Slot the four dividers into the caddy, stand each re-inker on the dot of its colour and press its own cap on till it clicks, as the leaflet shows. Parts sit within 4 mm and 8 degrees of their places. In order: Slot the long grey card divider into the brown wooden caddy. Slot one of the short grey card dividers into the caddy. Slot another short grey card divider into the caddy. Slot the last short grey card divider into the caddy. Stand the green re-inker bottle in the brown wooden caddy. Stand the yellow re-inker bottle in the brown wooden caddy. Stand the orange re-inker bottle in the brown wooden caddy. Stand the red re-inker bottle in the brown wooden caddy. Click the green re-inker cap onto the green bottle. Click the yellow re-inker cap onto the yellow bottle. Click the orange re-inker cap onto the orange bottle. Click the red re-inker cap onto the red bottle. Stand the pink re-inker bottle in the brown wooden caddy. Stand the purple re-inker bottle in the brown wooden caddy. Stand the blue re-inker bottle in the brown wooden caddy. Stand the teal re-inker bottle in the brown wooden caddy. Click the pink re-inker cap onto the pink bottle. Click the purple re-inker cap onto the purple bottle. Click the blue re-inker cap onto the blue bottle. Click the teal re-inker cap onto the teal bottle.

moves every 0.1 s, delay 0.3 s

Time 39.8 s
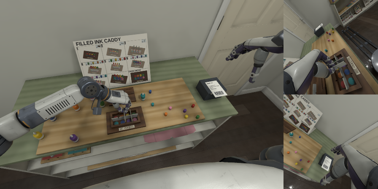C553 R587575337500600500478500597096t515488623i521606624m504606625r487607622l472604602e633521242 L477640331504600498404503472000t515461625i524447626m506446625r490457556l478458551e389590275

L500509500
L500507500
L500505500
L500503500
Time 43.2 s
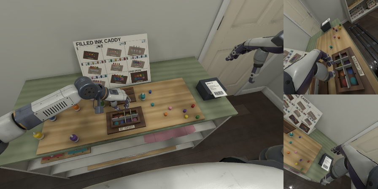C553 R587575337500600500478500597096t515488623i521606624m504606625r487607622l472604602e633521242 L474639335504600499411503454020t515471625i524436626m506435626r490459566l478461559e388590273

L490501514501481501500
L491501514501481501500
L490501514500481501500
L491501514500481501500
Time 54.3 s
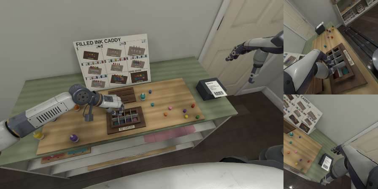C553 R587576337500600500478500597096t515488623i521606624m504606625r487607622l472604602e633521242 L469646329507600500405507470000t515461624i523448626m506446625r490457556l478458551e384592267

L500508500t501494499i500504499m500502500
Lt500498500i500501500m500501500
L500502500t500501500i500499500m500499500
Lt500503499i500496500m500497499
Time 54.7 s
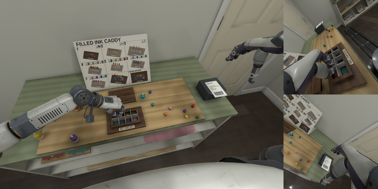C553 R587576337500600500478500597096t515488623i521606624m504606625r487607622l472604602e633521242 L469648329507600500405507470000t515461624i524448626m506446625r490457556l478458551e385593267

Lt500503499i500495500m500496499
Li499497500m500497500
Li499496500r500502502l500501501
Lt500500501r500503503
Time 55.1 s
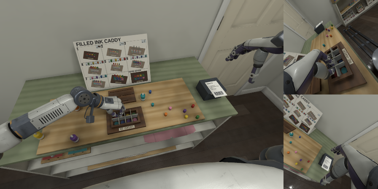C553 R587576337500600500478500597096t515488623i521606624m504606625r487607622l472604602e633521242 L469649329507600500405507470003t515463624i524445626m506444625r490457556l478458551e385593267

Li500498500r500502503l500501501
Ll500500501
L500498500l501500501
L500488500r500499501l501500501
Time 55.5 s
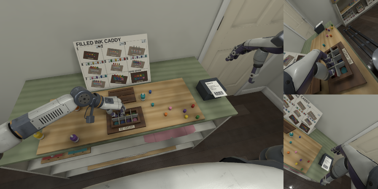C553 R587576337500600500478500597096t515488623i521606624m504606625r487607622l472604602e633521242 L469649329507600500405507470008t515465624i523441626m506442625r490460558l478459552e385593267

L499477501500499500500t500506500i500495500m500495501r500500502l500500502
L495471505500493500500t500517500i500484500m500483501r500499503l500500503
L490472508500487501500m500484500r500500504l500501503
L485481511500483501500r500499503l500500503
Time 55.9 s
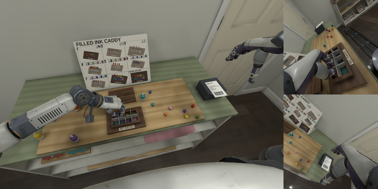C553 R587576337500600500478500597096t515488623i521606624m504606625r487607622l472604602e633521242 L469646329507600500405507470008t515464625i523441626m506441625r490459560l478459553e384593267

L483491513500481501500r500500502
L482498514500479501500r500500502l500500502
L483499514500479501500e495497496
L483499514499479502500
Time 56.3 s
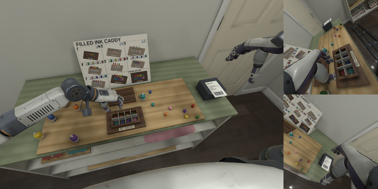C553 R587576337500600500478500597096t515488623i521606624m504606625r487607622l472604602e633521242 L464637333506600501412506453040t515480625i523425626m506425625r490459564l478460556e381588266

L483498514499479502500i501500500r500501501l501500501
L483498514499479501500
L483499514500479501500
L483499514500480502500l500501501
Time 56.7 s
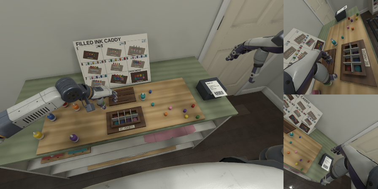C553 R587575337500600500478500597096t515488623i521606624m504606625r487607622l472604602e633521242 L457635338503600502429504429042t515481625i523425626m506425625r490459565l478460558e379587264

L483499514499480502500
L483498515499479501500
L484500514499480501500
L487504510500484501500
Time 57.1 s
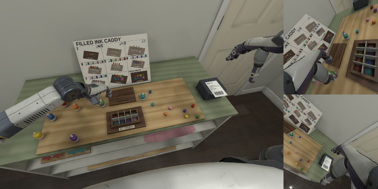C553 R587575337500600500478500597096t515488623i521606624m504606625r487607622l472604602e634521242 L450635344501600502452502412042t515481625i524425626m506425625r490460566l478461559e379588263

L491508506500490501500
L496508503500495500500
L498504502
L500501501500499500500
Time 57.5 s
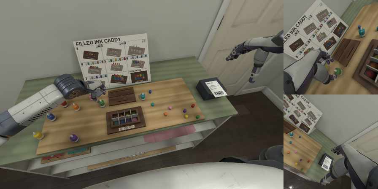C553 R587575337500600500478500597096t515488623i521606624m504606625r487607622l472604602e633521241 L444636349500600501476501403042t515481625i524425626m506425625r490460566l478461559e381590264

hold
L500501500
hold
hold
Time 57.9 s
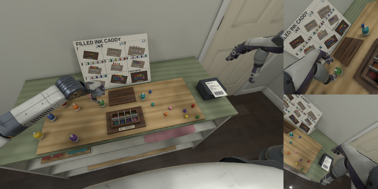C553 R587575337500600500478500597096t515488623i521606624m504606625r487607622l472604602e633521242 L444637349500600501479501402042t515481625i524425626m506425625r490460566l478461559e381591264

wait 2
Lt500504501i499495501m500504498
Lt500513501i496485501m499519487
Lt500523500i495477500m499527471
Lt500525498i494479498m500526456
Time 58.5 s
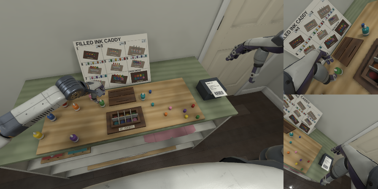C553 R587575337500600500478500597096t515488623i521606624m504606625r487607622l472604602e633521242 L443638349500600501479501402042t515482625i524425626m506425625r490460566l478461559e381591264

Lt501519497i495484496m501514468
Lm501504483
Li498496499m500501494
Lt500501500m500500495
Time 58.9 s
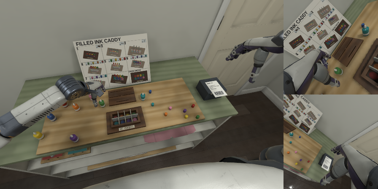C553 R587575337500600500478500597096t515488623i521606624m504606625r487607622l472604602e633521242 L443637349500600501479501402064t515506625i518400626m505455587r490460566l478461559e381591264

hold
Lt500485502i500516502m500499498
Lt500483502i500517502
Li500514501
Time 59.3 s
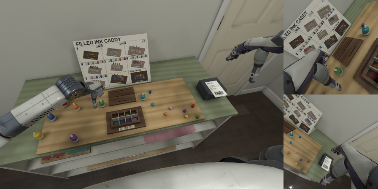C553 R587575337500600500478500597096t515488623i521606624m504606625r487607622l472604602e633521242 L443637349500600501479501402072t515513623i515394624m506457576r490460566l478461559e381591264

Lt500491500i500511500
Lt500491500i500511500
Lt500490500i500510500
Lt500491500i500504500
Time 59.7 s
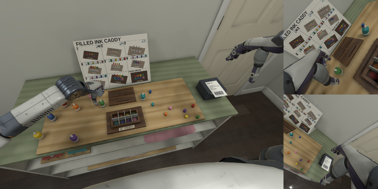C553 R587575337500600500478500597096t515488623i521606624m504606625r487607622l472604602e633521242 L443637349500600501479501402047t515496625i515411626m506456574r490460566l478461559e381591264

Lt500503499
Lt500499499i500507499m500500499r500500499l501500499
Lt500497500i500503500m501500500r500499500l501500500
Lt500495500
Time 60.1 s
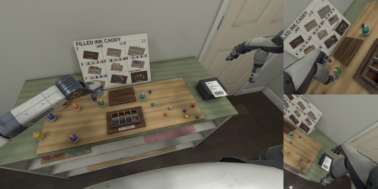C553 R587575337500600500478500597096t515488623i521606624m504606625r487607622l472604602e633521242 L443637349500600501479501402031t515485625i515422626m506456574r490460566l478461559e381591264

Lt500499500i499500500
L500501500t500498500i499500500m499500500
Lm499500500
L500505500i500499500
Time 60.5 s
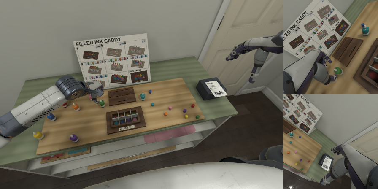C553 R587575337500600500478500597096t515488623i521606624m504606625r487607622l472604602e633521242 L443637349500600501479501402028t515484624i515425626m507456574r490459566l479461559e381591264

L499512499
L499520498499500501500
L499524498
L500520499
L500512500
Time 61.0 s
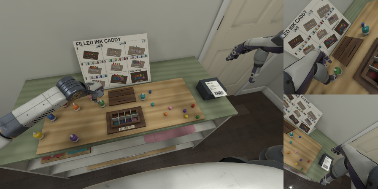C553 R587575337500600500478500597096t515488623i521606624m504606625r487607622l472604602e633521242 L443640349500600501479501402027t516482625i515425626m506456574r490459566l479461559e382592264

hold
L500500500
Lt499495500i500506500
hold
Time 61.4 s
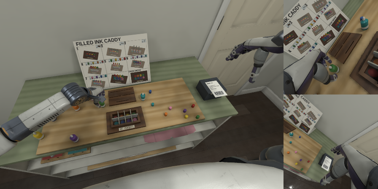C553 R587575337500600500478500597096t515488623i521606624m504606625r487607622l472604602e633521241 L443647349499600500479499402027t516482625i515424626m506456574r490459566l479461559e383595263

Lt500495500i500506500
Lt500495500i500506500
Lt500495500i500506500
Lt500495500i500506500
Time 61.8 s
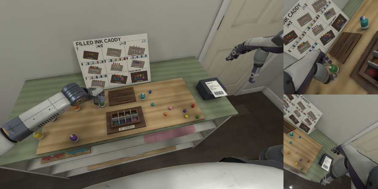C553 R587575337500600500478500597096t515488623i521606624m504606625r487607622l472604602e633521242 L443647349499600500479500402022t515479625i515428626m506456574r490459566l479461559e383595263

Lt500495500i500506500
Lt500496499i500505499
Lt501492498i501509497m500500498r500500498l500500498
Lt501487496i502513495m500500497r500500497
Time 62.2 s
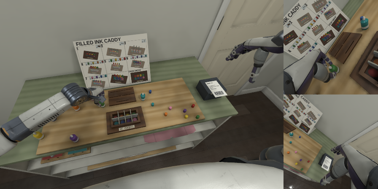C553 R587575337500600500478500597096t515488623i521606624m504606625r487607622l472604602e633521242 L443647349499600500479500402014t515474625i515434626m506456574r490459566l479461559e383595263

L500496500t501486496m500500497l501500497
L500485500t501485496i502513496m500500497r500500497e496491502
L505472499m500500497r500500497l501499497e496488505
L517464495m500500497e500490510
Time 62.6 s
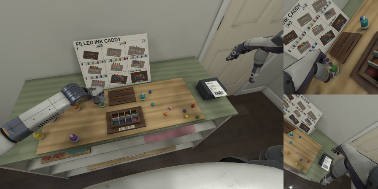C553 R587575337500600500478500597096t515488623i521606624m504606625r487607622l472604602e633521242 L443647349499600500479500402013t515474625i515436625m506456573r490459565l479461558e383595263

L532467489m500500497r500500497l500500498e507497514
L545478484m500500497l500500498e516504518
L554489481m500500497r500499497l500500498e524511520
L557496480e529514522
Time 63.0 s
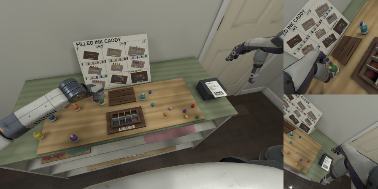C553 R587576337500600500478500597096t515488623i521606624m504606625r487607622l472604602e634521242 L446639348499600500479500402012t515473624i515436625m506456569r490459561l479460555e382592265

L557497481m500500497r500499498l500499498e533514523
L557496481e537513523
L553498482m500499498r499499498e536513519
L539503486e528511512
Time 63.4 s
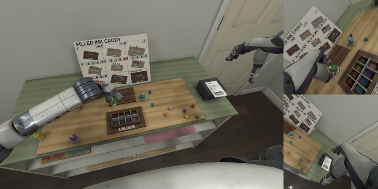C553 R587576337500600500478500597096t515488623i521606624m504606625r487607622l472604602e633521242 L466632341499600500479500402012t515473624i515436625m506456565r490459558l479460553e391595272

L524508491e518509506
L510506496
L504503498
L501500500
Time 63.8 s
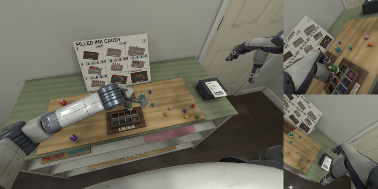C553 R587576337500600500478500597096t515488623i521606624m504606625r487607622l472604602e633521242 L486632334499600500479500402013t515473624i515436625m506455563r490458556l479459551e404600280

hold
hold
hold
hold
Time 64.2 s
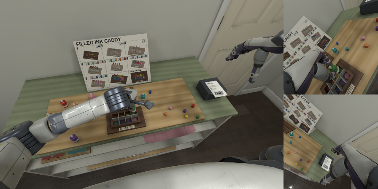C553 R587575337500600500478500597096t515488623i521606624m504606625r487607622l472604602e634521242 L489633333499600500479500402013t515473624i515436625m506455563r490458556l479459551e407601281

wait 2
L500505501
L500510501
L500512501
L500511500
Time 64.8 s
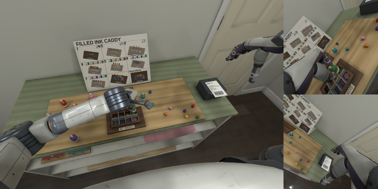C553 R587575337500600500478500597096t515488623i521606624m504606625r487607622l472604602e633521242 L489633333499600500479500402013t515473624i515436625m506455563r490458556l479459551e407601281

L500513500
L500516500
L500517500
L500516500
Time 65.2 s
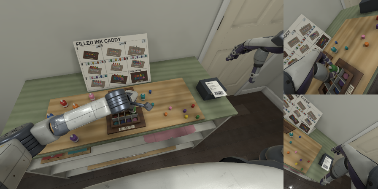C553 R587575337500600500478500597096t515488623i521606624m504606625r487607622l472604602e633521242 L489637333499600500479499402013t515473624i515436625m506455563r490458556l479459551e407603279

L500510500
hold
hold
hold
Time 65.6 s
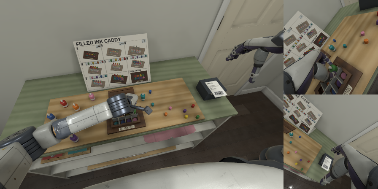C553 R587575337500600500478500597096t515488623i521606624m504606625r487607622l472604602e633521242 L489644334499600500479499402013t515473624i515436625m506455563r490458556l479459551e407605277

Lt500488497i502512497r500499500l500499500
Lt500495499i501505499
Lt500501500i500499500r500501500l500501500
Lt500503500i500497500r500501500l500501500
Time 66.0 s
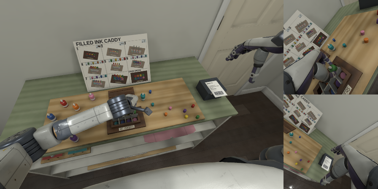C553 R587575337500600500478500597096t515488623i521606624m504606625r487607622l472604602e633521242 L489645333499600500479500402013t515473624i515436625m506455563r490458556l478459551e407605277

Lt500504500i500496500
hold
Li500498500m500500501
hold
Lt501501500
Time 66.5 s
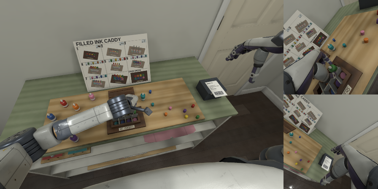C553 R587575337500600500478500597096t515488623i521606624m504606625r487607622l472604602e633521242 L489645333499600500479500402017t515476624i515432625m506455563r490458556l478459551e407605277

hold
Lt501501500
Lt500501500
Lt500501500
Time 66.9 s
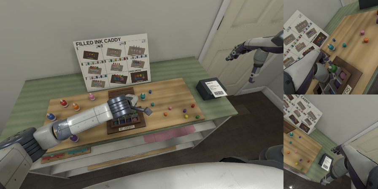C553 R587575337500600500478500597096t515488623i521606624m504606625r487607622l472604602e633521242 L489645333499600500479500402019t515477624i515430625m506455564r490458556l478459551e407605277

L500491500
L499480500t500503500i500496500m500501501r500500502l501500501
L491469498t500504500i500495500m500501505r500501504l501501503e490486506
L479466495i500495500m500501507l501502506e479483501
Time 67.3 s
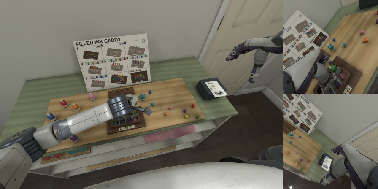C553 R587575337500600500478500597096t515488623i521606624m504606625r487607622l472604602e633521242 L489645333499600500479500402020t515478624i515430625m506455564r490458556l478459551e407605277

L463475490m500501507r500501506e466484488
L451489487m500500505e456487474
L443499485m500500504r500500504l500499503e451487463
L442501485r500500502l500500502e452484458
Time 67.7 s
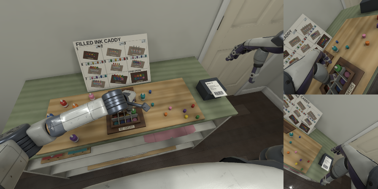C553 R587576337500600500478500597096t515488623i521606624m504606625r487607622l472604602e633521241 L485634332499600500479500402025t515481624i515426625m506456568r490459560l479460554e403601278

L442502485r500500502e454480454
L443502484l500500501e457476452
L442502484500500500500e461473450
L443502485e466470450
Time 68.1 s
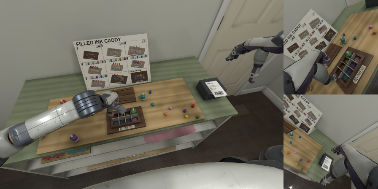C553 R587575337500600500478500597096t515488623i521606624m504606625r487607622l472604602e634521242 L464632327499600500479500402026t515482624i515425625m506457574r490460565l478461559e385595265

L442502485
L442501485
L442501485
L442501485
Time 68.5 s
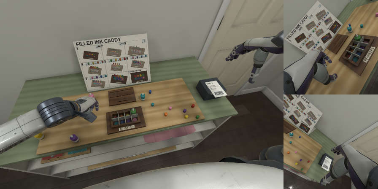C553 R587575337500600500478500597096t515488623i521606624m504606625r487607622l472604602e633521242 L441633320500600500479500402026t515482624i515425625m506457574r490460566l478461559e370585245

L442502485
L442502485
L442501485
L443501485
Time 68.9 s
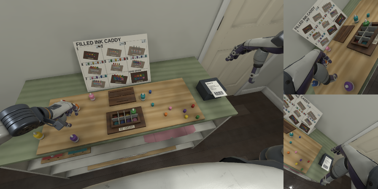C553 R587576337500600500478500597096t515488623i521606624m504606625r487607622l472604602e633521242 L418633314500600500479500402026t515482624i515425625m506457574r490460566l478461560e362570226

L443502485
L444503485
L455507488
L472512493
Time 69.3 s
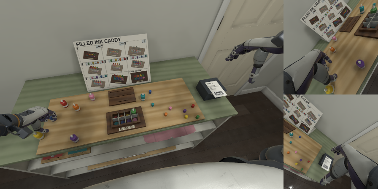C553 R587576337500600500478500597096t515488623i521606624m504606625r487607622l472604602e633521242 L395634308500600500479500402026t515482624i515425625m506457574r490460566l478461560e360557213

L486511496
L495507499
L498502499500500500500
L500501500
